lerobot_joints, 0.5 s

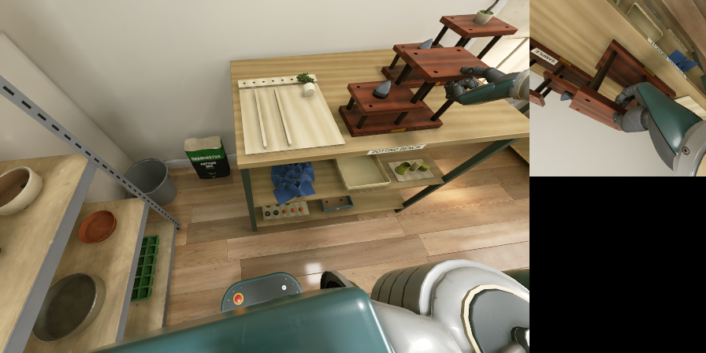R joints 90 105 -86 89 -72 40 -18, 495 -631 1024, 100 -7 6, 7 6 -100, 10, tips 14 47 122, 23 72 124, 6 73 124, -10 43 56, -22 42 51. Torso joints 595. Base. Camera 119 -21 1302, 52 -10 -85, -20 -98 0
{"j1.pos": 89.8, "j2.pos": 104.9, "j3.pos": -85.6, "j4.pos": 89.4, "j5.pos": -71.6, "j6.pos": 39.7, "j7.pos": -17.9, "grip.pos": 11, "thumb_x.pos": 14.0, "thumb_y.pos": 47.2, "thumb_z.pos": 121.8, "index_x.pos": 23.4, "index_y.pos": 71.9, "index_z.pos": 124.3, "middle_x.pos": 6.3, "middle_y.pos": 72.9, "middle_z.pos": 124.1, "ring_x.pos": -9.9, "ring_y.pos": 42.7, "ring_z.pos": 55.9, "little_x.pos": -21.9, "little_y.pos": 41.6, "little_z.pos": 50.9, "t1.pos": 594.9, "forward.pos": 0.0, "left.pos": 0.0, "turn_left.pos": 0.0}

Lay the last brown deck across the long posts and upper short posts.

{"j1.pos": 89.5, "j2.pos": 104.9, "j3.pos": -86.5, "j4.pos": 89.2, "j5.pos": -70.7, "j6.pos": 38.7, "j7.pos": -18.8, "grip.pos": 0, "thumb_x.pos": 18.0, "thumb_y.pos": 69.1, "thumb_z.pos": 109.8, "index_x.pos": 22.4, "index_y.pos": 61.8, "index_z.pos": 122.3, "middle_x.pos": 6.3, "middle_y.pos": 60.8, "middle_z.pos": 121.1, "ring_x.pos": -10.0, "ring_y.pos": 43.0, "ring_z.pos": 55.8, "little_x.pos": -21.3, "little_y.pos": 41.2, "little_z.pos": 51.2, "t1.pos": 595.0, "forward.pos": 0.0, "left.pos": 0.0, "turn_left.pos": 0.0}
